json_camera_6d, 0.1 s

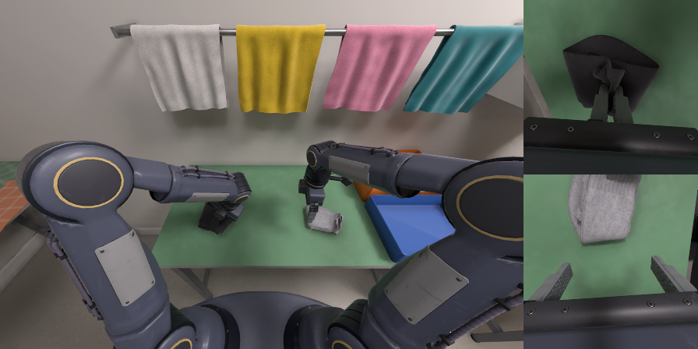R 163 107 619, 0 71 71, -9 71 -70, 110. L -157 154 658, -39 53 76, 84 54 6, 7. Base. Head 0 45. Camera 622, 0 -71 -71
{"right": {"position": [0.163, 0.107, 0.619], "rotation": [0.996, 0.061, -0.062, -0.087, 0.706, -0.703], "gripper": 0.110}, "left": {"position": [-0.157, 0.154, 0.658], "rotation": [0.380, -0.655, 0.653, 0.839, 0.541, 0.056], "gripper": 0.007}, "base": [0.000, 0.000, 0.000], "head": [0.001, 0.786]}

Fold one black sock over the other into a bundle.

{"right": {"position": [0.163, 0.107, 0.619], "rotation": [0.996, 0.061, -0.062, -0.087, 0.706, -0.703], "gripper": 0.110}, "left": {"position": [-0.154, 0.160, 0.664], "rotation": [0.380, -0.656, 0.652, 0.866, 0.500, -0.001], "gripper": 0.018}, "base": [0.000, 0.000, 0.000], "head": [0.002, 0.786]}
